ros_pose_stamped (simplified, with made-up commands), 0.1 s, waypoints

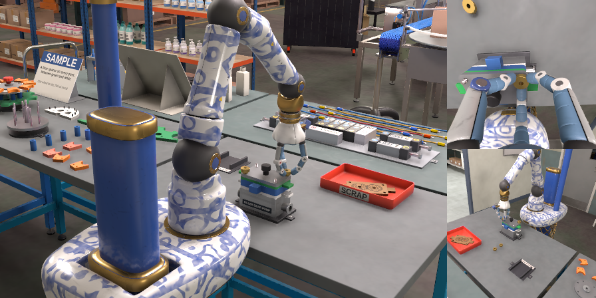R 431 -21 134, 1 0 -100, -54 -84 0, 19, tips 0 -18 146, 15 9 146, -15 9 146. Base. Camera -877 -813 784, 73 58 -36, 62 -79 1
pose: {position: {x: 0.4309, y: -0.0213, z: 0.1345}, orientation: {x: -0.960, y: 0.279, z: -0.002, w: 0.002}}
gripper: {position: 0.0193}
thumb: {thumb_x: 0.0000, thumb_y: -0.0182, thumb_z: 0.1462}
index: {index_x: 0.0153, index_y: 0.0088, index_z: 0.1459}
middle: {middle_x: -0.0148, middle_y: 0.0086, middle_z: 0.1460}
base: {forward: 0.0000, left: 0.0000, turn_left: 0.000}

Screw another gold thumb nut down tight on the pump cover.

pose: {position: {x: 0.4309, y: -0.0213, z: 0.1345}, orientation: {x: -0.917, y: 0.399, z: -0.001, w: -0.001}}
gripper: {position: 0.0195}
thumb: {thumb_x: 0.0000, thumb_y: -0.0194, thumb_z: 0.1462}
index: {index_x: 0.0163, index_y: 0.0088, index_z: 0.1459}
middle: {middle_x: -0.0149, middle_y: 0.0096, middle_z: 0.1460}
base: {forward: 0.0008, left: -0.0008, turn_left: 0.000}
